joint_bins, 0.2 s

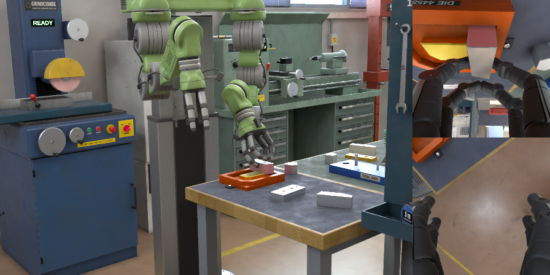R joints 9 0 93 30 110 165 118, 542 -250 232, 9 6 -99, 94 -34 7, 126, tips 18 -74 147, 18 74 147, -18 74 147, -18 -74 147. L joints -40 -18 26 114 112 122 90, 435 40 64, 53 11 -84, -20 98 0, 23, tips 18 19 146, 18 -20 147, -18 -5 140, -18 5 140. Torso joints 732. Base. Camera 1880 -886 476, -88 44 -19, 45 89 -3

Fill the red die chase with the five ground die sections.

128 127 129 128 128 128 128 255 128 128 128 128 128 128 128 128 128 128 128 128 128 128 126 128 130 124 132 16 128 128 128 128 128 128 128 128 128 128 128 128 128 128 128 128
